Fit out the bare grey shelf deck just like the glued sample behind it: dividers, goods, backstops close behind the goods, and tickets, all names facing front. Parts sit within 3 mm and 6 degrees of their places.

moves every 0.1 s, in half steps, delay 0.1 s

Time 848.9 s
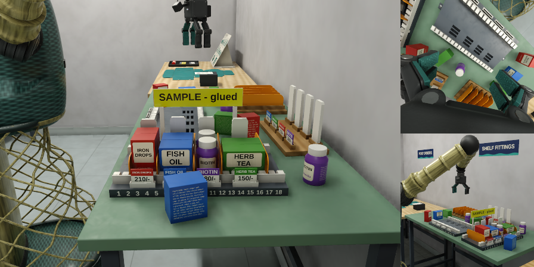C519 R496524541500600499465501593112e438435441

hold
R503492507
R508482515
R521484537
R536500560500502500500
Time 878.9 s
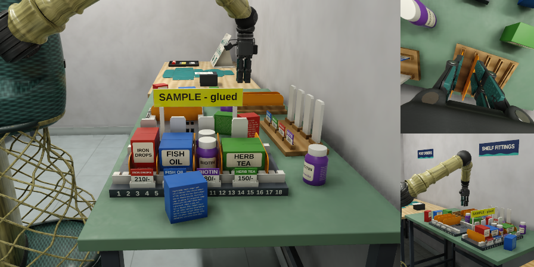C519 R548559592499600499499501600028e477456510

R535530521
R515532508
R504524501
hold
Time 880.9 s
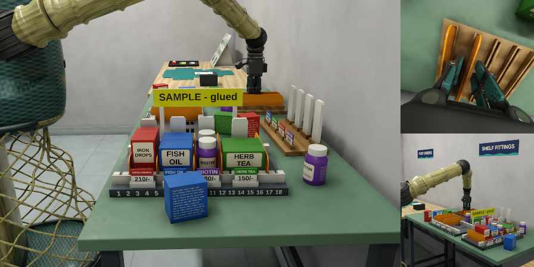C519 R555577596501600499499501600027e482468517

hold
hold
hold
hold
R498480500
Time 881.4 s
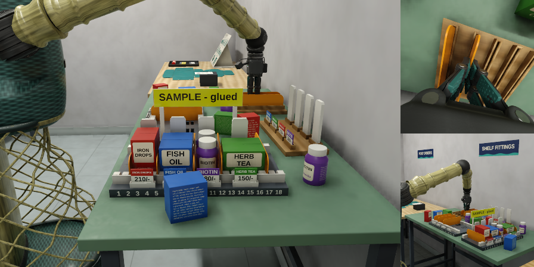C519 R555577596500600499499501600002e482468517

R498456500
R498430500e488468488
R494416497500500500500e485460482
R480422485e480452469
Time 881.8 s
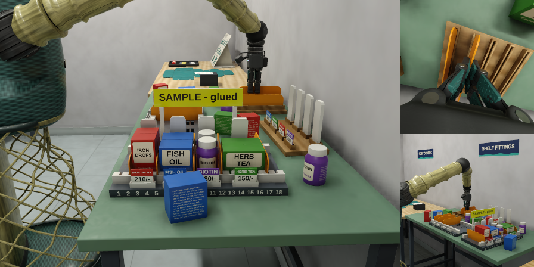C519 R555569596501600499499501600002e480463515

R460436468e475444452
R435454448e468440429
R415466431e462438414
R406482423500498500500e459446407
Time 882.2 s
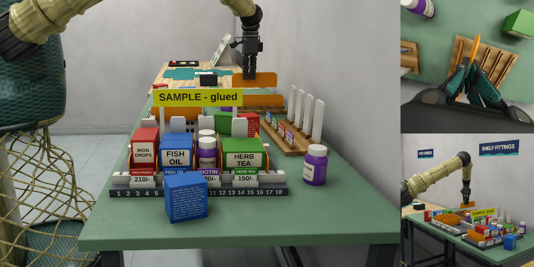C519 R544554587501600500499500600002e472448500

R404492421e459454407
R404500421e458462413
R403502419e456466415
R403502421e454472414
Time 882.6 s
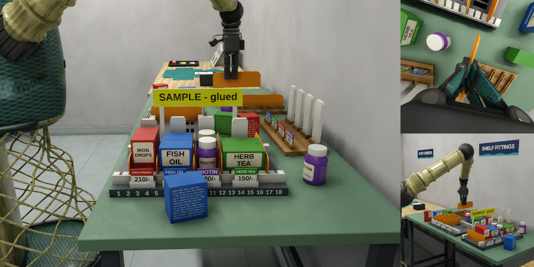C519 R526553572502600500498500600002e465440484

R404502421e454476416
R405504419e450480416
R405504419e447486417
R403506419498498502500e444490417
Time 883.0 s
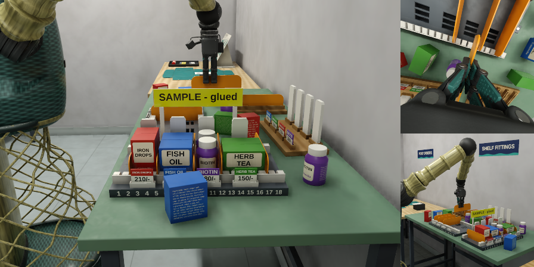C519 R506554555502600501499500600002e454434465

R403508419e442494417
R406512422e443500419
R410522424e447506423
R423536436e460512440
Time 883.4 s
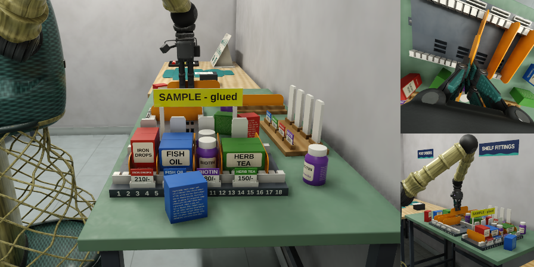C519 R482556536501600501498499600002e438434442

R441544451e481516463
R466548473e502514488
R487544490e517512507
R498528500
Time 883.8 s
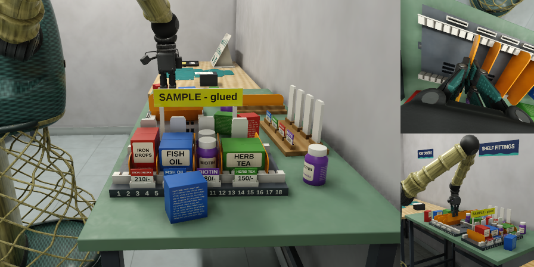C519 R472564527501600500498500600002e436436437

R500510500
hold
hold
hold
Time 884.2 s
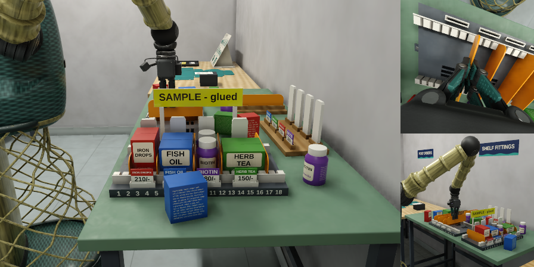C519 R471568527500600500498500600002e438437438

hold
hold
R499508504
R501518506500500502500
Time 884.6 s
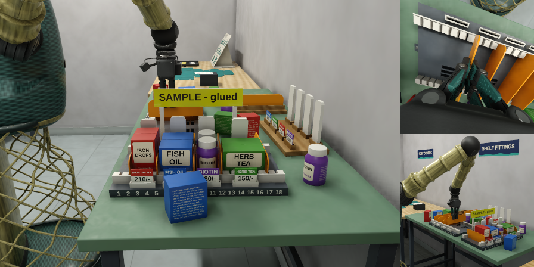C519 R471568527500600500498500600002e438437438

R501522504
R502520502
R500520500e513510508
R500522500e513512506
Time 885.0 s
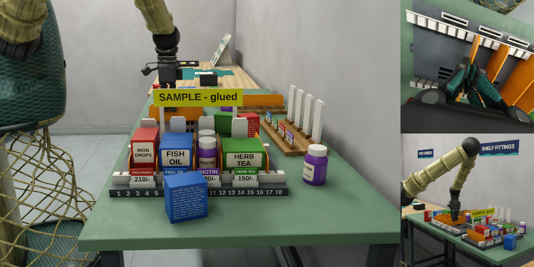C519 R472573528499600500498500600002e441438441

R500522502e515510508
R498522502e515508510
R498514500e509504507
R498510500500500500500e506506503
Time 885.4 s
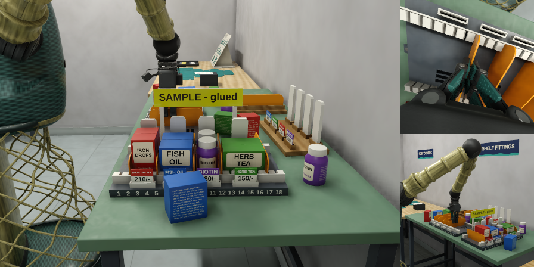C519 R472577528500600499498501600002e444440443

hold
hold
R498506500
R500502502500500500510
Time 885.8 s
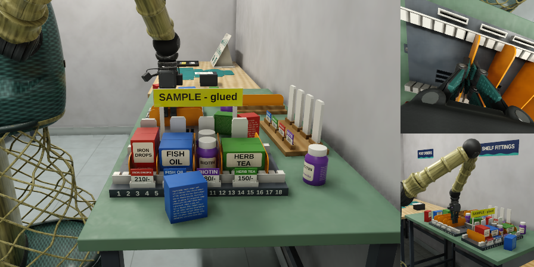C519 R472577528499600499498501600002e444440443

hold
hold
hold
R498498500
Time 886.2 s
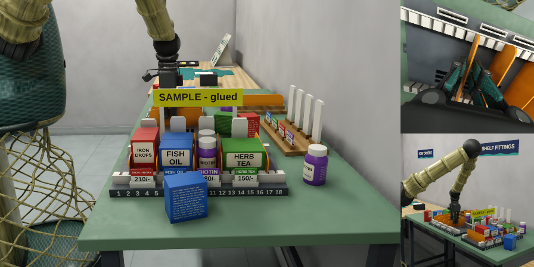C519 R472577528499600499498501600016e444440443

hold
hold
hold
R500478500
R500456502
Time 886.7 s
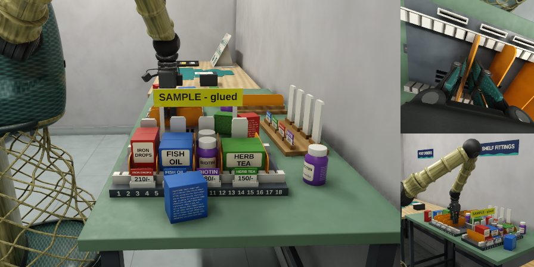C519 R472577528499600500498500600016e444440443

R505444505e472486484
R516446513500496500500e481492489
R543456527500482500500e505498509
R567468540498464500500e530506529
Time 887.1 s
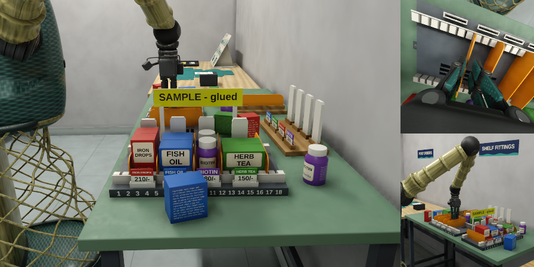C519 R473566529500600500497500600016e439437440

R576482548498446500500e543520535
R574492547500432500500e546528531
R571494543500424500500e545530527
R569494540500422500504e545532527
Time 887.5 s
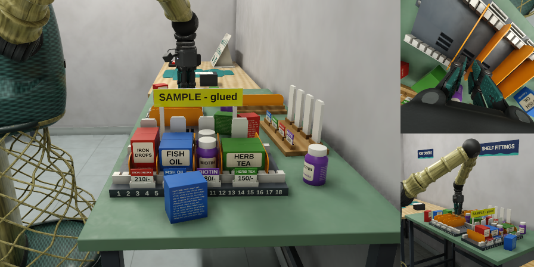C519 R489562538500600499460501592016e447440446

R569496542502422498500e541532526
R569498542502424498506e540532528
R567496540500422498500e540532532
R567496540500422498503e537532534
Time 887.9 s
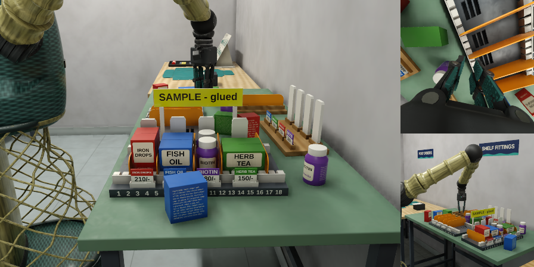C519 R504561547500600499416500554022e456447453

R569496542500422498500e537532536
R569496542502422498500e537532538
R567496540502424498500e535530537
R569496540500422498504e535534539
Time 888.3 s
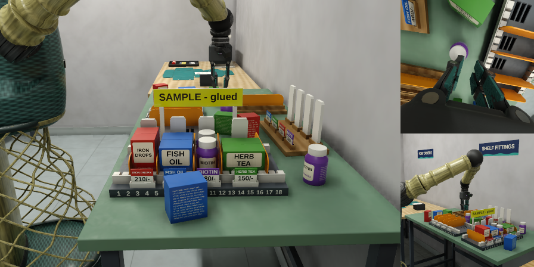C519 R519560556500600499400500498025e465454461

R569496542500422498500e534534543
R569496542500422498500e532534545
R567496540500422498500e530532545
R567496540500422498500e529534547
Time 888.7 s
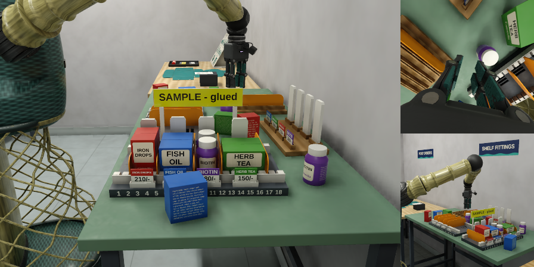C519 R534559565500600499418500443029e472461470

R569496542500422498500e529534551
R571498543502424498500e528536555
R574498545502426498500e527536563
R576500546500432498500e526538571
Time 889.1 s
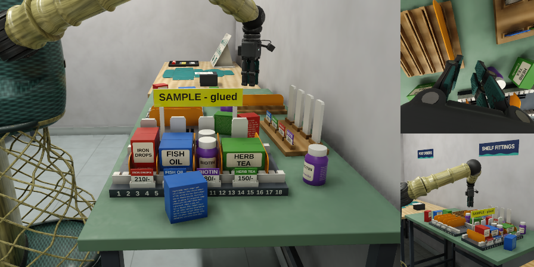C519 R549558573500600500463500407029e479469482

R572510543500452498500e524538572
R561520537500474498500e521538566
R537528524500488498500e514532542
R517534511
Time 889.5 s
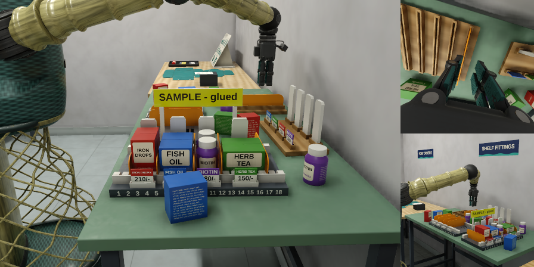C519 R565560583499600500499500400029e484478497

R504524501
hold
hold
R498500502
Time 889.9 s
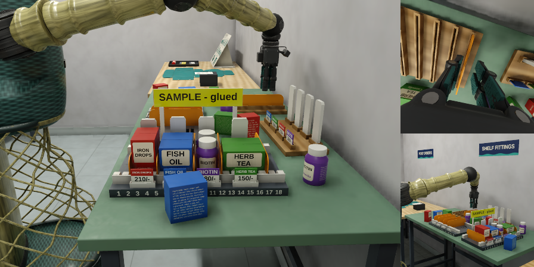C519 R567565584500600500501500400029e485481500

hold
hold
hold
hold
